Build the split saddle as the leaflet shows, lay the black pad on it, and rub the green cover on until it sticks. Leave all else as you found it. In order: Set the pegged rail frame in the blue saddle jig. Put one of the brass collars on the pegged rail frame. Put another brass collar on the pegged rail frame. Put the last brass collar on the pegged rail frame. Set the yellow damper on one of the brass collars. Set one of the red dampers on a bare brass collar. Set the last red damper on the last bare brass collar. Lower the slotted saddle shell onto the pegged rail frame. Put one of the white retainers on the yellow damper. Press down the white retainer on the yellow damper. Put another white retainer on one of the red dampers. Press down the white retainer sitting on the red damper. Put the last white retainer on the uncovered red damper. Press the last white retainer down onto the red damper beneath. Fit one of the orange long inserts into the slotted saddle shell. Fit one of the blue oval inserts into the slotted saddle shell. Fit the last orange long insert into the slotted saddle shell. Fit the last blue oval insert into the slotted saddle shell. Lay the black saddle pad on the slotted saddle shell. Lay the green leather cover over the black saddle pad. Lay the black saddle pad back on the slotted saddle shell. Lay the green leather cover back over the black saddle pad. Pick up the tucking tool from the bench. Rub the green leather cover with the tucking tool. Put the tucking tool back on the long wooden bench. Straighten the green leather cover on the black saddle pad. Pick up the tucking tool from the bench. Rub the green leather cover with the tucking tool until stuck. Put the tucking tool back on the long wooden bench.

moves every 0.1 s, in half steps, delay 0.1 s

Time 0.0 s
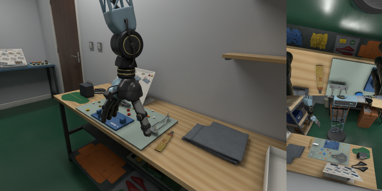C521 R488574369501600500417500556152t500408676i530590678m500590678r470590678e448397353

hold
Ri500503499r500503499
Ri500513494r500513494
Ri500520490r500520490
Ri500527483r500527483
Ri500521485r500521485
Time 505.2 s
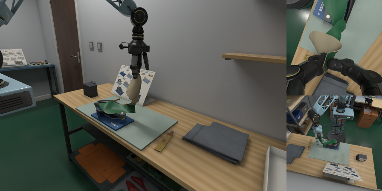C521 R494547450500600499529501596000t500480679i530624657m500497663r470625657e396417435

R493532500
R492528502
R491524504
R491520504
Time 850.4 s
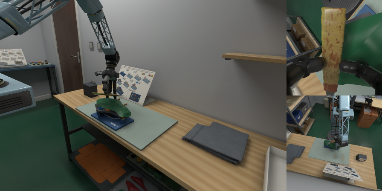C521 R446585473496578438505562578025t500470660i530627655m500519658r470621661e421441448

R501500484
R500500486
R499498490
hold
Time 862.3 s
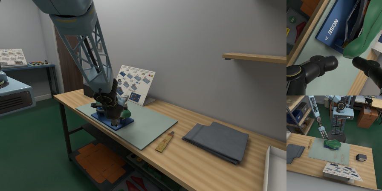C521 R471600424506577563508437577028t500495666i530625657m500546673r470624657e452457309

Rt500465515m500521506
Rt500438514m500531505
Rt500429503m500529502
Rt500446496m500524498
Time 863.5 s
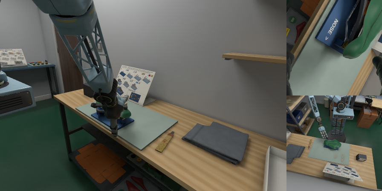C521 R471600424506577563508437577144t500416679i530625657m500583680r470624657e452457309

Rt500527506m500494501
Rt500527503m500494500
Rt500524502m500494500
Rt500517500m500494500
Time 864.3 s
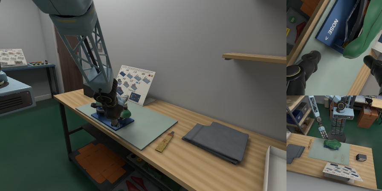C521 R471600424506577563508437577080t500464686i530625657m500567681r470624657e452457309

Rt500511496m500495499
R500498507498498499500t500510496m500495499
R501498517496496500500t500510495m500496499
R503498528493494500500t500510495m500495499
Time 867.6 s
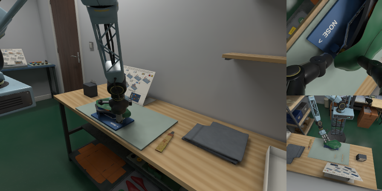C521 R473605435499586551498449586048t500485676i530625657m500556678r470624657e460448340

hold
hold
R500502500
hold
hold
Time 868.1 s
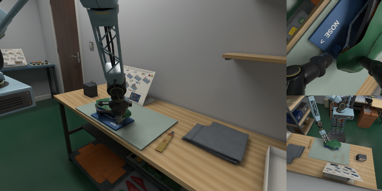C521 R473606435499586551498449586050t500485676i530625657m500558677r470624657e460448339

R499502497500502500500
R496500495504504500500
R494500494507504500500
R494500494507504500500
R494500494509506501500
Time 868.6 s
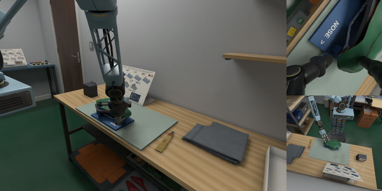C521 R472606433500584554500446584048t500485676i530625657m500557678r470624657e460452333

R493500493512508500500
R493500493513510499500
R493502496515510498500
R490504496515512498500
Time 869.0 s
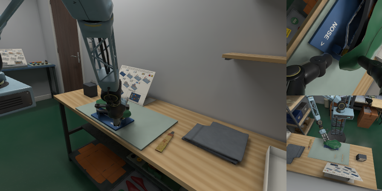C521 R471606433504579561505439579047t500485676i530625657m500555678r470624657e460461319

R489506495517514499500
R490508501518516497500
R492510509518518497500
R498508518515514498500e500582448
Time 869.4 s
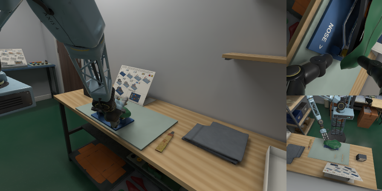C521 R469607432512571569512430570047t500485676i530625657m500555678r470624657e459476304

R505506529511510498500e509564478
R510498533504506498500e516524515
R511490531496502500500e520476543
R509482520489498502500e514434563
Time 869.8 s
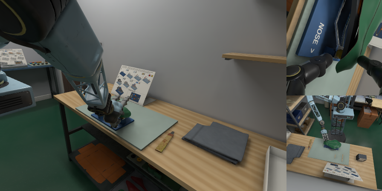C521 R471608438518567572516426565047t500485676i530625657m500555678r470624657e462482305

R504478509483496504500
R502476504483496504500
R501476506483496504500
R501480506486494503500
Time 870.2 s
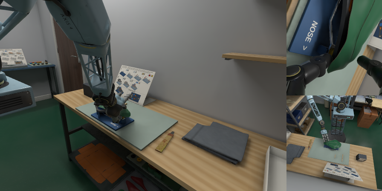C521 R472603440514575565516434573047t500485676i530625657m500555678r470624657e462462321

R502486508487494501500
R503490507490496501500
R503490507492496502500
R502492504492496502500
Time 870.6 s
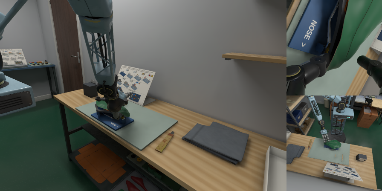C521 R472600442511580559515440579047t500485676i530625657m500555678r470624657e460451333

R501492503494496501500
R501494503497496501500
R500498500497498501500
hold
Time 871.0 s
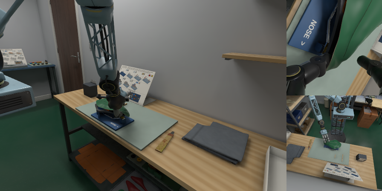C521 R472599442509582556513443581047t500485676i530625657m500555678r470624657e459447338

hold
Rt500502500
Rm500487500
Rt500502500m500489501
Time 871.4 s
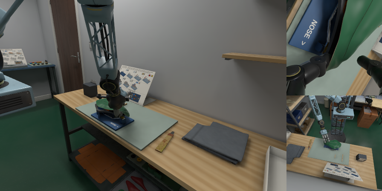C521 R472599442509583556513444582046t500486676i530625657m500555678r470624657e459447338

Rm500484499
Rm500484498
Rm500484497
Rm500484496
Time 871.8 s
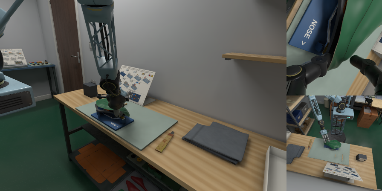C521 R472599442509583556513444582024t500487676i530625657m500535677r470624657e459447338

Rm500485496
Rm500485495
Rm500486494
Rm500486494
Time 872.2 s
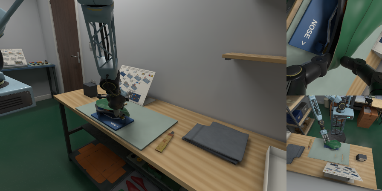C521 R472599442509583556513444582006t500487676i530625657m500516671r470624657e459447338

Rm500486493
Rm500488494
Rm500488494
Rm500488494
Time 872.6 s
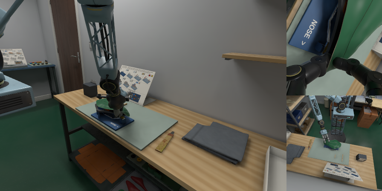C521 R472599442509583556513444582000t500485677i530625657m500505666r470624657e459447338

Rm500489494
Rm500489494
Rm500489494
Rm500489494
Rm500489494
Rm500489494
Rm500488493
hold
hold
hold
Rm500488493
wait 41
R500496500
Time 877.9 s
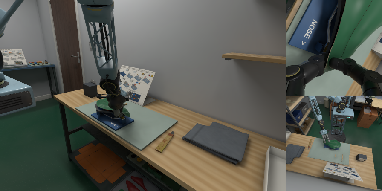C521 R472599442509583556513444582000t500481678i530625657m500500666r470624657e459447338

R499492497
R500494493
R501498491
R502504494
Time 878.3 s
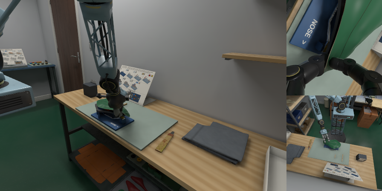C521 R473598441509583556513444582000t500481678i530625657m500500666r470624657e458446337

R499506497
R498506499
hold
hold
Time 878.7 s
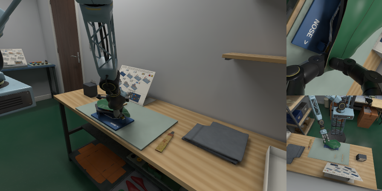C521 R472599441509583556513444582000t500481678i530625657m500500666r470624657e459447337

hold
Rt500504498m500505505
Rm500514507
hold
Rm500515506
Rm500515505
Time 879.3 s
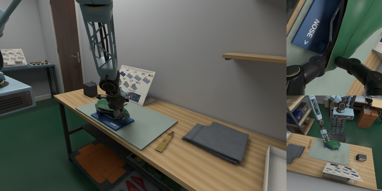C521 R472599441509583556513444582007t500484676i530625657m500514673r470624657e459447337

Rm500515505
Rm500515504
Rm500514502
Rm500512501
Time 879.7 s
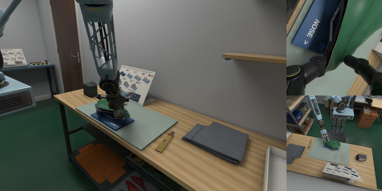C521 R472599441509583556513444582025t500485676i530625657m500533678r470624657e459447337

Rm500512500
Rm500510500
hold
hold
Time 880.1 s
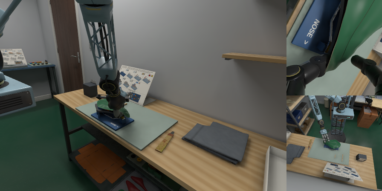C521 R472599441509583556513444582037t500485676i530625657m500545678r470624657e459447337

R499502494
R499504487
R496506476
R494504468
